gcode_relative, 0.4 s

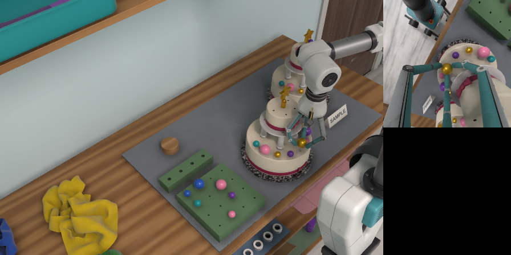R 324 -193 148, 6 0 -100, 100 2 6, 29, tips 0 -22 199, 18 10 200, -18 10 200. Camera -177 645 1158, 56 -44 -71, -65 -76 -4

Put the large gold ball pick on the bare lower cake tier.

G91 G1 X-0.6 Y0.2 Z-18.9 A0.0 B0.0 C0.0 S14.1
M100 (thumb) 0.0 -1.8 1.0
M100 (index) 2.6 1.7 0.7
M100 (middle) -3.0 1.6 1.3
